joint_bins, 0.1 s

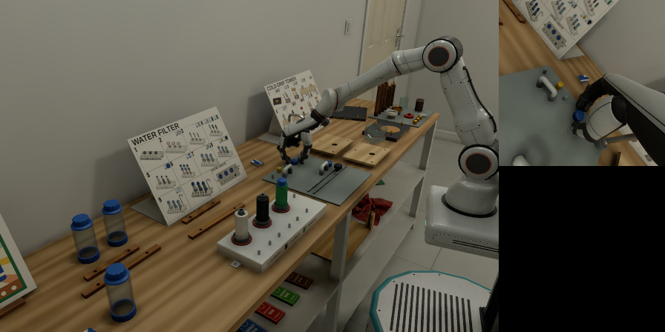R joints 14 24 102 29 26 -59, 708 -89 811, 0 -1 -100, 99 15 0, 38, tips 21 37 177, 34 96 178, 9 96 178, -14 57 94, -30 55 84. Torso joints 386. Base. Camera 296 1364 1517, 35 -83 -44, -92 -39 0

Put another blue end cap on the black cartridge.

128 128 128 128 128 128 50 128 128 128 128 128 128 128 128 128 128 128 128 128 128 128 128 128 128 128
